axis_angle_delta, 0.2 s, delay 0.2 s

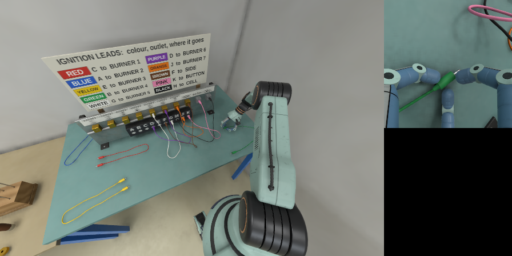R 481 -253 828, 1 53 -85, 87 42 27, 24, tips 0 -20 132, 17 10 132, -17 10 132. Base. Camera 40 181 1547, 57 -24 -78, -38 -92 0

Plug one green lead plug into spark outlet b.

position: 0.0 0.0 -0.3; rotation: 0.32 -0.09 -0.94 0.2; gripper: 1.3; thumb: 0.0 0.6 0.0; index: -0.6 -0.3 0.1; middle: 0.4 -0.2 0.0
